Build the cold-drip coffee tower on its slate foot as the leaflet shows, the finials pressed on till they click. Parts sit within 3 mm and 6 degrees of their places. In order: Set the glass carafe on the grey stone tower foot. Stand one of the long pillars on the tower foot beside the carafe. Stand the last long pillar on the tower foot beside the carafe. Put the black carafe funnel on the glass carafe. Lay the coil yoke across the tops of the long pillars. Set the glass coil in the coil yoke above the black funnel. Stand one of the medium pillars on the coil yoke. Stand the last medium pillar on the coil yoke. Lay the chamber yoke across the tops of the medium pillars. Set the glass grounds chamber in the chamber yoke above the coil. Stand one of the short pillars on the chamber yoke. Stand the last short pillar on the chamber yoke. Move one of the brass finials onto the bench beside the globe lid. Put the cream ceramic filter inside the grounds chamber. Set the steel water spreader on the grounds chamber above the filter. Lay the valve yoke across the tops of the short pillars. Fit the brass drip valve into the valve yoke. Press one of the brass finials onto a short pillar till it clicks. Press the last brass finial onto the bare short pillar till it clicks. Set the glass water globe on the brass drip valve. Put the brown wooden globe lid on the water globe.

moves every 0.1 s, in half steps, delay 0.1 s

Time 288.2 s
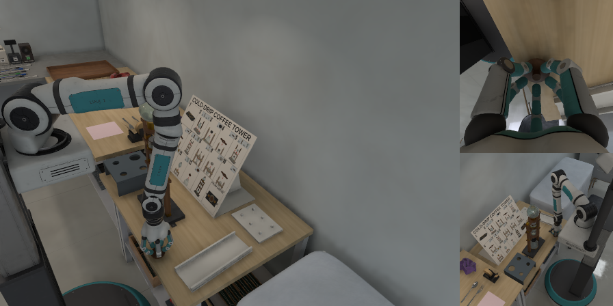C532 R443744454500600500582500442034t500475647i524493647m515520647r486520646l476492646e457579456

R499508498
R497502499
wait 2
Rt500503500i497501500m498497500r502498500l503501500
Rt500507500i494502500m496494500r504495500l506502500
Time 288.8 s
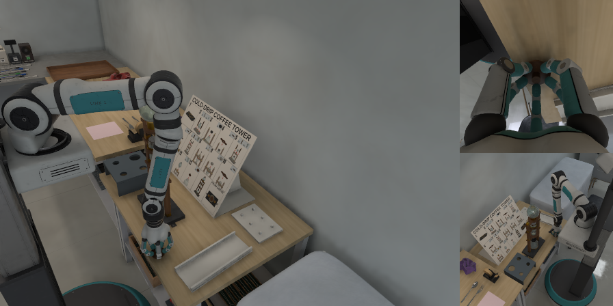C532 R443745454500600500582500442034t500475647i524493646m515520647r486520646l476492646e458582456

Rt500510500i490503500m494491500r506492500l509503500
Rt500511500i489503500m493491500r506491500l511504500
Rt500503499i495501498m496495498r503496498l505502498
Rt500507496i489503494m492490493r506491494l511504494
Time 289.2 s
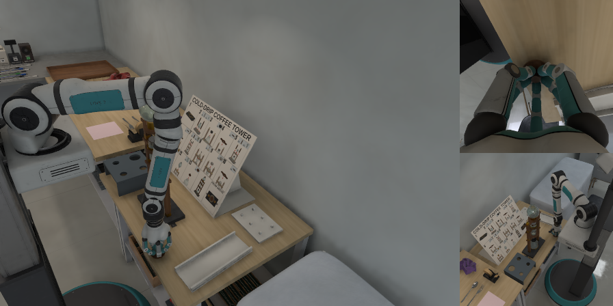C532 R443745454500600500582500442015t500484647i515495647m509513647r491512647l485495647e458581456

Rt500511492i485505489m490487489r509487489l515505489
Rm491488491
Ri487504492m492489492r508489492l514504491
Rl514503492
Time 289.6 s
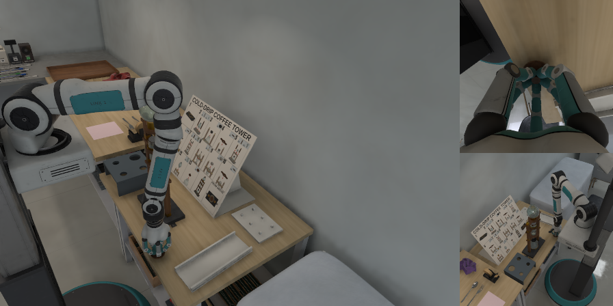C532 R443745454500600500582500442010t500486645i513496645m507510645r492511645l487496645e458582456

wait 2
R499494498
R499484498
R498478501
R498476501
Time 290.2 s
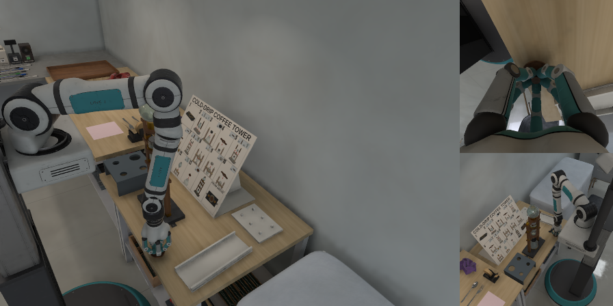C532 R443743454500600500582500442010t500486645i513496645m507510645r492511644l487496645e458580455

R500480500
hold
hold
hold
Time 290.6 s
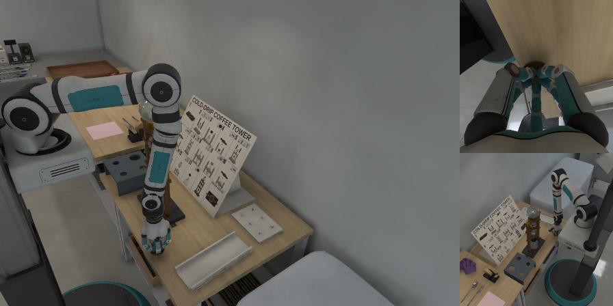C532 R443740454500600500582500442010t500486645i513496645m507510645r492511644l487496645e457577456

hold
R503490501
R509478505
R520460511
R528444514
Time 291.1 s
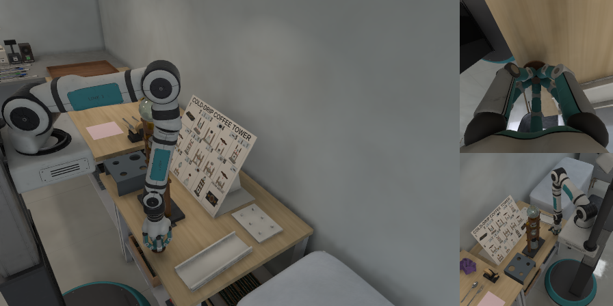C532 R445737455500600500582500442010t500486645i513496645m507510645r492511644l487496645e456575456

R535428520
R538416523i487503492m493489493r507488492l515502492
R535410522
R532408519
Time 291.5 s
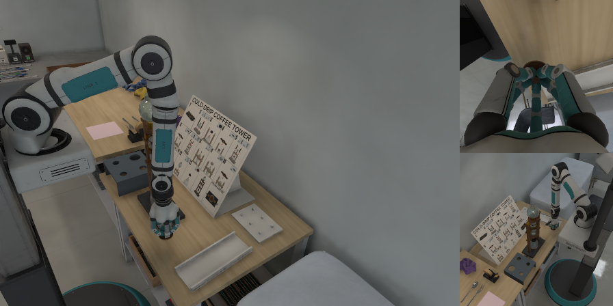C532 R453721459500600500581500442010t500486645i512496645m507510645r492510644l487496645e451559459

R527406517
R522404517
R516400513
R512396512
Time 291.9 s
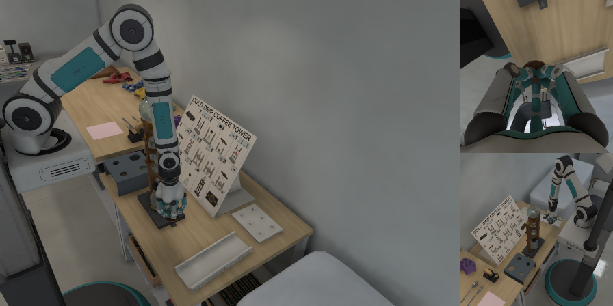C532 R458701463500600500582500442010t500486645i512496645m507510645r492510644l487496645e440541459

R507394510
R502394510
R501392508
R501392506
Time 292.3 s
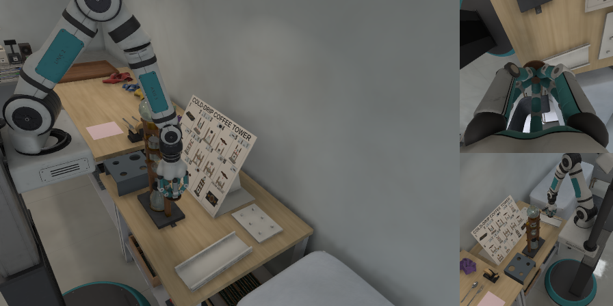C532 R459678466501600500582499442010t500486645i512496645m507510645r492510644l487496645e423524457

R501392506
R501392508
R499392509
R500392511
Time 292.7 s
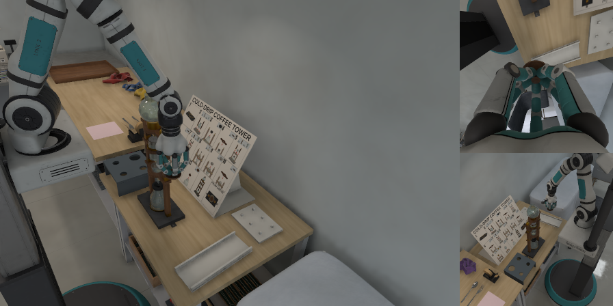C532 R460655468501600500582499442010t500486645i512496645m507510645r492510644l487496645e402512452

R497394514i487503492m494489493l515502491
R495394519
R489396526
R488398533
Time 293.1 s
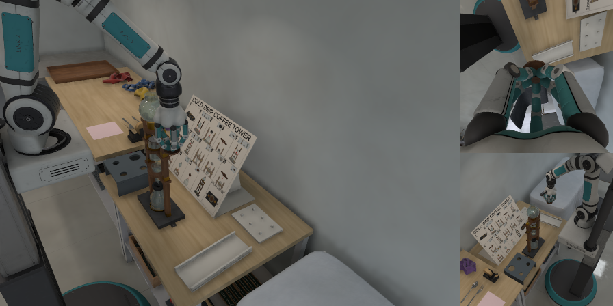C532 R459632472501600500582499442010t500486645i512496645m507510645r492510644l487496645e384507448

R484402539501502502500
R482404545
R478408551
R475412554
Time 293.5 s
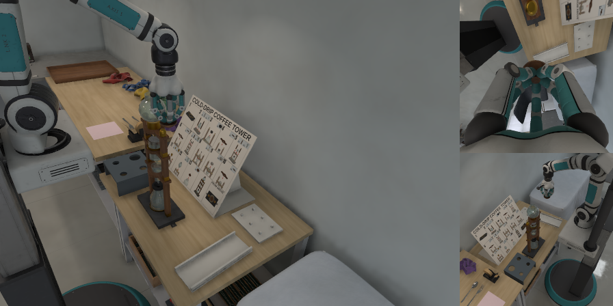C532 R455611481500600500581500441010t500486645i512496645m507510645r492510644l487496645e371506444

R469420561
R465428567
R461444573
R461458577501502502500
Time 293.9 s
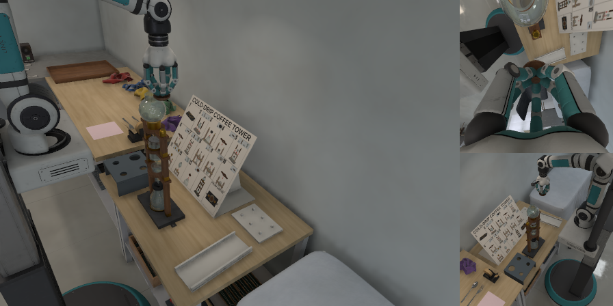C532 R448594495501600500581499441010t500486645i512496645m507510645r492510644l487496645e366506441

R456476582t499511494i487503492m495490493r507489492l516501490
R454492580
R459508572
R467518560
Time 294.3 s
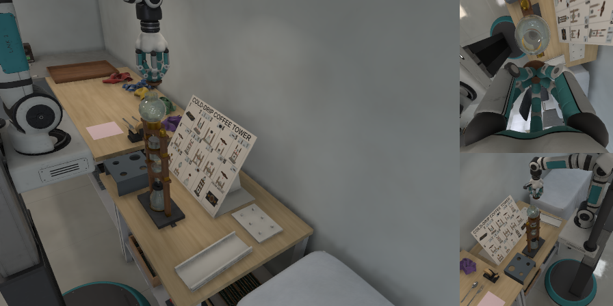C532 R438590512500600499581500441010t500486645i512495645m508510645r492510644l487495645e368506441

R478534540
R487544521
R494540507
R497528499
